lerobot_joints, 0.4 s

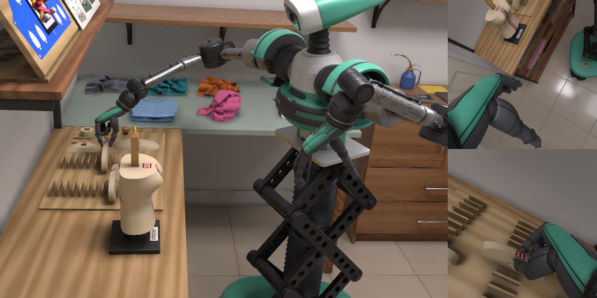R joints 68 71 -80 84 66 -36 51, 581 -425 95, 11 24 -96, 93 -37 1, 4, tips 15 32 124, 16 59 125, 7 44 68, -10 40 61, -21 39 55. L joints 70 97 -41 97 108 -102 -43, 338 494 362, -23 27 -93, -60 72 36, 96, tips 15 12 123, 21 -106 124, 4 -106 125, -13 -107 122, -28 -104 102. Torso joints 284. Base. Camera 1071 1352 910, -44 -80 -41, -89 45 6
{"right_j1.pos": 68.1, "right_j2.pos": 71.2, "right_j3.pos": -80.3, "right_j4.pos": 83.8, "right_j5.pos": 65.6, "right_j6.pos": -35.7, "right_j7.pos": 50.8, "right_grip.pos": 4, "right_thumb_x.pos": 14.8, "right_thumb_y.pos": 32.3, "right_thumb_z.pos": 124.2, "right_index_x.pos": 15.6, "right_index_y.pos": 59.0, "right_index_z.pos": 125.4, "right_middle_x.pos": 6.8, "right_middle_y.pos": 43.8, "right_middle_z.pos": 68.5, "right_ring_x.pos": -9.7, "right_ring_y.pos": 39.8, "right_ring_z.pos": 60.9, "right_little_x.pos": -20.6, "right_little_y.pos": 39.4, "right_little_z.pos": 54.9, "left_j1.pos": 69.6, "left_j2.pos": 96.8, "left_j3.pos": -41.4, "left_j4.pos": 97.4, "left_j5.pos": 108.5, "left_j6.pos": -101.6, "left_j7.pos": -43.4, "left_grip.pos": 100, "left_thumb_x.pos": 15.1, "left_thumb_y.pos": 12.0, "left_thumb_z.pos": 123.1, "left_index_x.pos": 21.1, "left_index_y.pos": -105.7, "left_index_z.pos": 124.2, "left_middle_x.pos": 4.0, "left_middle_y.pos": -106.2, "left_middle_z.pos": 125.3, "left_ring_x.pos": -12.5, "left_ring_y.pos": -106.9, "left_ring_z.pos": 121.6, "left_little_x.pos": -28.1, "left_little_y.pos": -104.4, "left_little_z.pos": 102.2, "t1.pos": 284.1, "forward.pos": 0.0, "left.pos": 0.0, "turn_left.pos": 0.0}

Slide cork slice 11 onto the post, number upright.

{"right_j1.pos": 68.6, "right_j2.pos": 71.6, "right_j3.pos": -80.0, "right_j4.pos": 84.5, "right_j5.pos": 66.0, "right_j6.pos": -36.6, "right_j7.pos": 50.5, "right_grip.pos": 0, "right_thumb_x.pos": 16.0, "right_thumb_y.pos": 46.6, "right_thumb_z.pos": 120.2, "right_index_x.pos": 18.6, "right_index_y.pos": 44.1, "right_index_z.pos": 120.5, "right_middle_x.pos": 6.8, "right_middle_y.pos": 43.8, "right_middle_z.pos": 65.1, "right_ring_x.pos": -9.6, "right_ring_y.pos": 40.7, "right_ring_z.pos": 57.7, "right_little_x.pos": -20.7, "right_little_y.pos": 39.4, "right_little_z.pos": 52.2, "left_j1.pos": 69.6, "left_j2.pos": 96.8, "left_j3.pos": -41.4, "left_j4.pos": 97.4, "left_j5.pos": 108.5, "left_j6.pos": -101.6, "left_j7.pos": -43.4, "left_grip.pos": 100, "left_thumb_x.pos": 15.1, "left_thumb_y.pos": 12.0, "left_thumb_z.pos": 123.1, "left_index_x.pos": 21.1, "left_index_y.pos": -105.7, "left_index_z.pos": 124.2, "left_middle_x.pos": 4.0, "left_middle_y.pos": -106.2, "left_middle_z.pos": 125.3, "left_ring_x.pos": -12.5, "left_ring_y.pos": -106.9, "left_ring_z.pos": 121.6, "left_little_x.pos": -28.1, "left_little_y.pos": -104.4, "left_little_z.pos": 102.2, "t1.pos": 284.1, "forward.pos": 0.0, "left.pos": -0.1, "turn_left.pos": 0.0}
